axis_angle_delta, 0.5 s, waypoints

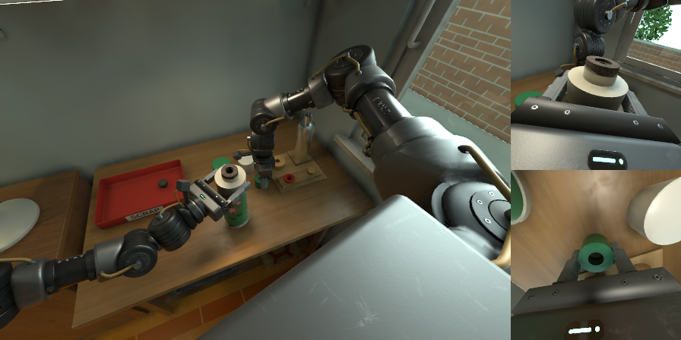R 514 -322 31, 0 0 -100, 94 -34 0, 54. L 449 -184 208, 26 -97 2, -97 -26 0, 83. Base. Camera 114 -41 660, 55 -35 -76, -54 -84 0

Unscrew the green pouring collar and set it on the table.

right position: 0.2 0.0 -0.6; rotation: 0.68 0.00 0.73 0.2; gripper: 4.5
left position: 0.0 0.1 -0.9; rotation: 0.96 0.25 -0.13 0.8; gripper: 7.3
base: 0.0 0.0 0.0
